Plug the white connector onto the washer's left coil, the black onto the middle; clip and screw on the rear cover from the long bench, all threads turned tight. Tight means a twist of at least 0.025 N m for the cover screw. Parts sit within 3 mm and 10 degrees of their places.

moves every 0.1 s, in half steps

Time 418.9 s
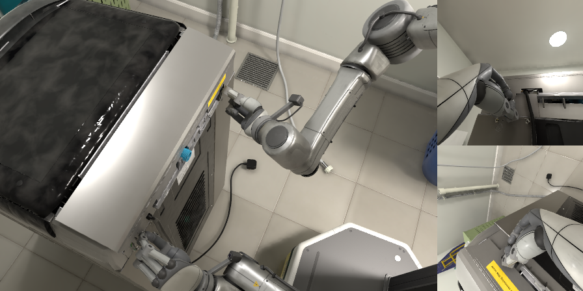C564 R508682380426491567522590537000t518540622i519562624m507547580r489543571e596644390 L466682292427493568523591535000t518460622i519438624m507453580r489456571e575671233

R500498500t500504500i500495500 Lt501495500i500505500
Rt501504500i500495500 Lt500500499i500505500
Rt500499501i500495500 Lt500498499i500502500
Rt500505498i501495497 Lt502485494i503512493m500500498r500500499
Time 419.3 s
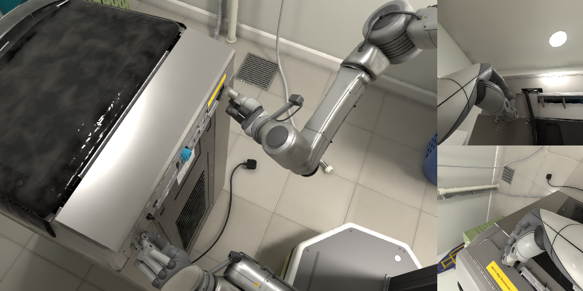C564 R508682380426491567523590536000t518541623i519560625m507547580r489543571e596644390 L466682292427493568523591535000t518460623i519442624m507453580r489456571e575671233

Rt500505498m500500499r500500499 Lt503472486i505522484m500500496r500500497
Rt501507498i501494497m500500498r500500498 Lt505466480i506528476
R500496500490500504500 L501496501493500504500t505466480m500500497r500500497
R499496499477500511500m500500498 L500494500480500511500t505465479i506529476m500500497r500500497
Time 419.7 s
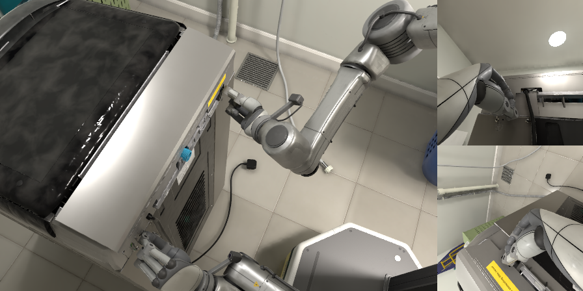C564 R508682380426492567522591534000t518542622i519558624m507547578r489543570e596644390 L466682292427493568523591534000t518458623i520443623m507453576r489456568e575671233

R497496500469500517500r500501499 L500494500469500517500t505467480i506527478m500500497r500500497
R497494500466500517500 L500490500465500518500t504467480i505523482m500500497r500500497
R499494501466500517500 L500490500466500517500t505467480i506524481m500500497r500499497
R499494501466500517500 L500490500467500518500t505467480m500500497r500499497
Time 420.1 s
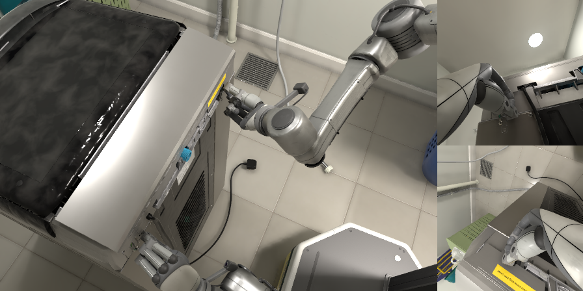C564 R508682380427500568511599512000t518542623i519558624m507547577r489544569e602644394 L466683292427502568512599511000t518457622i521447621m507453572r489456564e574671227

R499494501465500518500 L500490500467500518500t505467480m500500497r500499497
R499494501465500518500 L500490500466500517500t505466480m500499497
R499494501466500517500 L499490501466500517500t505466481r500499498
R499494501466498517500 L499490501465500518500t505466481
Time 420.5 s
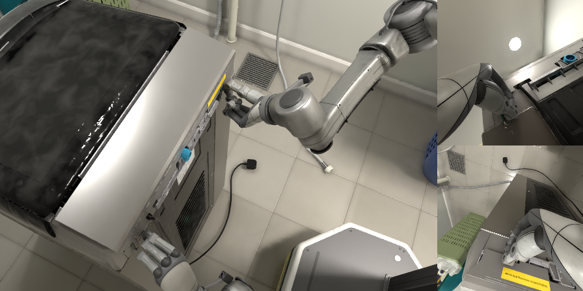C564 R508682380427509567499599486000t518542623i519558624m507547577r489544569e609643397 L466682292426510566500599486000t518457622i520448621m507452569r489455561e573671220

R499494501465500518500 L499490501465500518500t505466481m500499499r500499499
R499494501465500518500 L499490501466500517500t505466480
R499496501465500518500 L500490503467500518500t505466480r500499500
R499496501466500517500 L500490503467502518500t505466480
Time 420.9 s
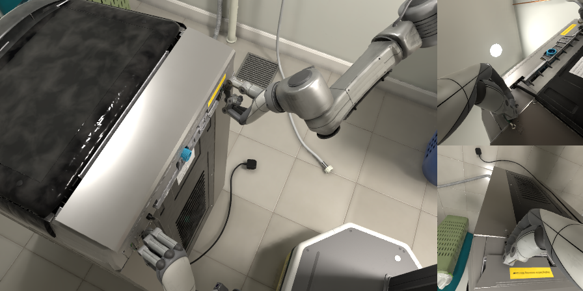C564 R508682380425516564488592462000t518542623i519558624m507547577r489544569e618643401 L466682292424517563489591461000t518457622i520447621m507451568r489454560e573670213

R499494501466500517500 L500490503466502517500t505466480
R499494501465500518500 L499492504466500517500t505466480
R499496501465500518500 L500492506466500517500t505466480
R500496503465500518500 L500492506466500517500t505466480
